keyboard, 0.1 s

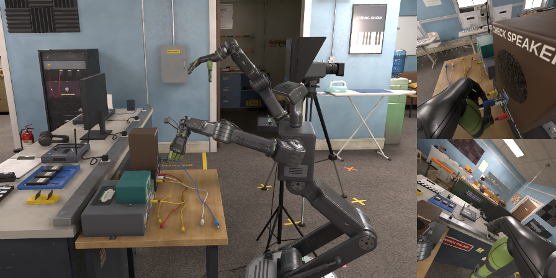R -47 172 1884, -34 94 6, -92 -34 18, 96, tips 15 -12 123, 21 106 124, 4 106 125, -13 107 122, -28 104 102. L -208 566 1651, -46 89 -2, -5 -1 100, 2, tips 18 -34 106, 18 -57 108, 7 -45 62, -10 -43 56, -22 -42 51. Base. Camera 1516, 0 26 96, 100 1 0

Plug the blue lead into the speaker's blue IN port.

L> a2 w1 x2
